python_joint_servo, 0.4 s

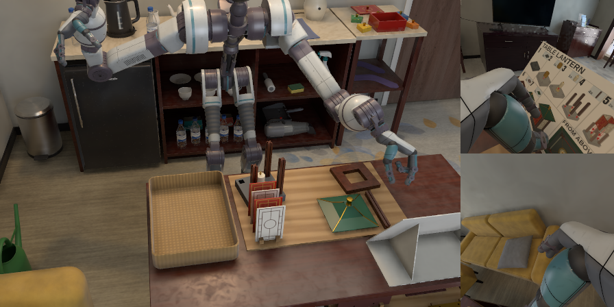R joints 9 59 85 129 71 -108 100, 394 -653 1258, 75 33 -58, 18 -94 -29, 119, tips 21 -14 152, 30 130 154, 6 130 155. L joints 79 26 -18 81 1 -82 94, 999 406 1001, 63 -18 -75, -27 -96 1, 15, tips 22 -33 153, 23 -84 155, 9 -54 92. Torso joints 402. Base. Camera 2075 -375 2015, -78 14 -61, 17 99 1
right.servo_j([0.149, 1.035, 1.487, 2.248, 1.247, -1.891, 1.740])
right.gripper.move(0.119)
right.move_thumb(0.021, -0.014, 0.152)
right.move_index(0.030, 0.130, 0.154)
right.move_middle(0.006, 0.130, 0.155)
left.servo_j([1.382, 0.461, -0.320, 1.415, 0.022, -1.433, 1.648])
left.gripper.move(0.015)
left.move_thumb(0.022, -0.033, 0.153)
left.move_index(0.023, -0.084, 0.155)
left.move_middle(0.009, -0.054, 0.092)
torso.move(0.402)
base.move(0.000, 0.000, 0.000)

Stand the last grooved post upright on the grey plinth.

right.servo_j([0.149, 1.034, 1.487, 2.249, 1.247, -1.891, 1.740])
left.servo_j([1.306, 0.390, -0.358, 1.305, -0.190, -1.407, 1.889])
left.move_thumb(0.021, -0.033, 0.153)
left.move_index(0.023, -0.083, 0.155)
